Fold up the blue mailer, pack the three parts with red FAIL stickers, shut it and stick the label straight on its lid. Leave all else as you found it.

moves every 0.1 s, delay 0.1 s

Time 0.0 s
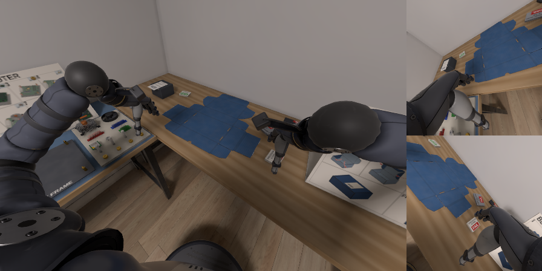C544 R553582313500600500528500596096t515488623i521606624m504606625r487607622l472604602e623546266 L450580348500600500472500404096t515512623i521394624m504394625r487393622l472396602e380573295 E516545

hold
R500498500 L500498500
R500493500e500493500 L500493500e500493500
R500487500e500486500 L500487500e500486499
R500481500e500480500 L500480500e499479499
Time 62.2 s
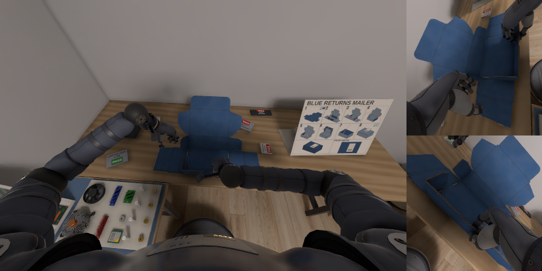C552 R516652313500600492490508599005t516537623i518559625m504556624r488553621l472556609e600605283 L463632336483598488428479434040t515479625i521419625m504428625r487427621l472426609e391598280 E499552

R516472496499498499500t499487501i502510501m500513501r500512500l500512500 L529500474503482497500t500500499i500505500
R528478498499491499500r500510500 L529505474502482498500t500498500i500505500
R540488500498485499500r500507500l500507500 L529509474502482498500t500494500i500502500m500501500
R545493501498482499500e550458476 L530512474503482498500t500499500m499500500
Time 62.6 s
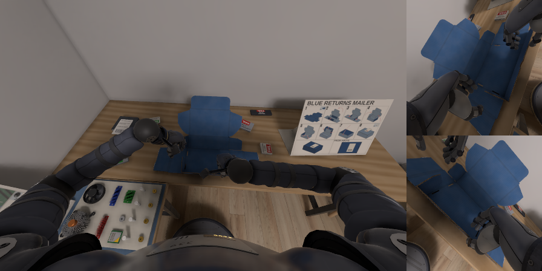C552 R528643312503600491479510597029t515525624i520568626m503569625r488567621l472568609e612596280 L475634325490599488448485416036t515479624i521427625m504428625r487427621l472425609e397606278 E499552

R545495500499482499500e547455472 L530515474503483497500i500501500
R544495500499482499500 L528516474503483497500m500499500
R544496500498481499500 L526515475503483498500
R542497499498481499500 L523512478503485498500
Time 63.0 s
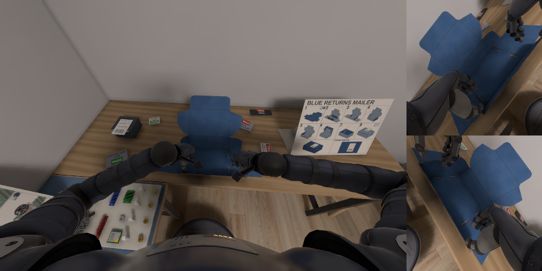C552 R547641312508599490453512587030t515524624i520569626m503569625r488570621l472572609e630577267 L488640314496600491470490405036t515479624i521428625m504427625r487427621l473425609e409617274 E499552

R539499497499482499500 L519509483502488498500
R533503493499482499500 L511506491
R528506490499481499500 L503502497500498500500
R522508486498481499500
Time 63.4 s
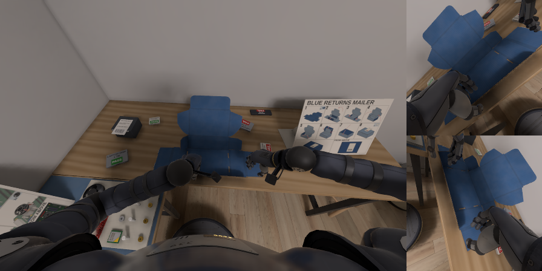C552 R560642310511599491434514574030t515524624i520569626m503569625r488570621l472572609e636565254 L493642309499600493481493402036t515479624i521428625m504427625r487427621l473425609e415621271 E499552

R519510483498481499500
R518511481499481499500
R518512481499482499500
R517511482499482499500
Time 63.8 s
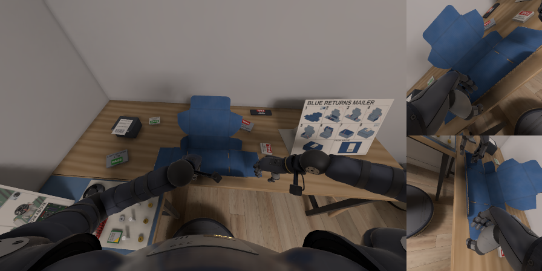C552 R569646302514599493417516553030t515524624i520569626m503569625r488570621l472572609e638560248 L493642309499600493481493402036t515479624i521428625m504427625r487427621l473425609e415621271 E499552

R517511482499481499500
R515510485499484499500
R511508488499488499500
R506504493499493499500
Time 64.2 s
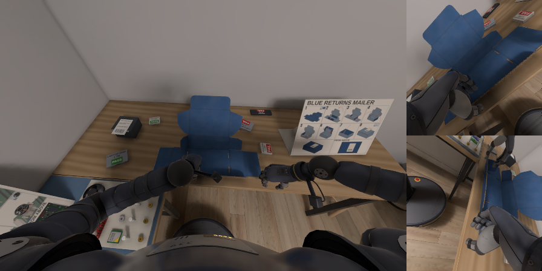C552 R575650295517598495407518531030t515524624i520569626m503569625r488570621l472572609e638558244 L493642309499600493481493402036t515479624i521428625m504427625r487427621l473425609e415621271 E499552

hold
hold
hold
hold
R500500500
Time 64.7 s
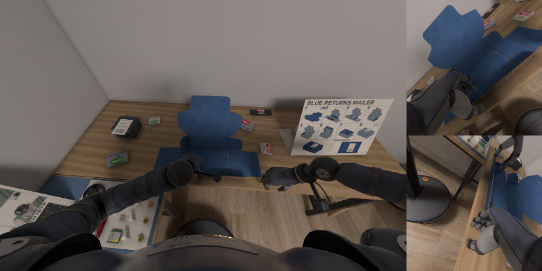C552 R576651294518598495406519527030t515524624i520569626m503569625r488570621l472572609e638558244 L493642309499600493481493402036t515479624i521428625m504427625r487427621l473425609e415621271 E499552

L500500499
L500500498
hold
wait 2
Rt513511501i501511500m500492501r499492501l499489500
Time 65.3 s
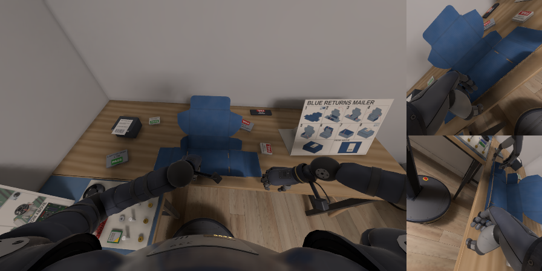C552 R576651294518598495406519527030t515524624i520569626m503569625r488570621l472572609e638558244 L493642309499600493481493402036t515479624i521428625m504427625r487427621l473425609e415621271 E499552

Rt513524495i500517501m501485493r500485495l501485498
Rt512535485i500517501m501485494r500485495l502486497
Rt505536480i501517499m501485492r501485493l505487496
Rt503532475i502517498m501487491r502486492l505488495
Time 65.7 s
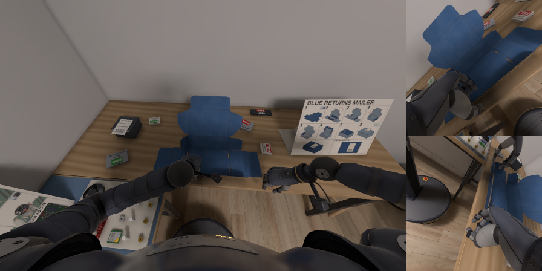C552 R576651294518598495406519527000t529558613i521588627m504553619r487553617l474555607e638558244 L493642309499600493481493402036t515479624i521428625m504427625r487427621l473425609e415621271 E499552

Rt501524476i503517497m501487490r502487492l505489494
Rt501516482i502517496m500488490r502488491l504489493
Ri502516494m500489489r502489490l504490493
Rt500503497i501515493m500490488r502489489l504490492
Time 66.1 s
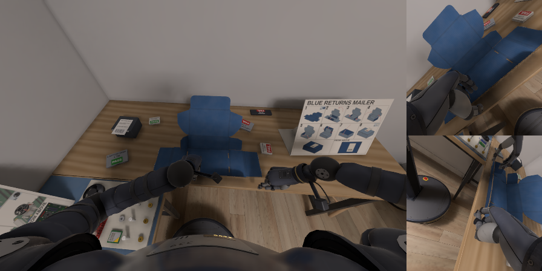C552 R576651294518598495406519527000t530583589i524612621m505535604r490535604l480539598e638558244 L493642309499600493481493402036t515479624i521428625m504427625r487427621l473425609e415621271 E499552

Rt500501501i501514493m500491488r501490489l504491491
Rt499500501i501514492m500493489r501491488l506492491
Rt502500498i501513491m500496490r501492488l507496492
Rt502500498i501510493m500498493r501495490l505497493 L500502500t500496500i500504500m500504500r500504500l500504500
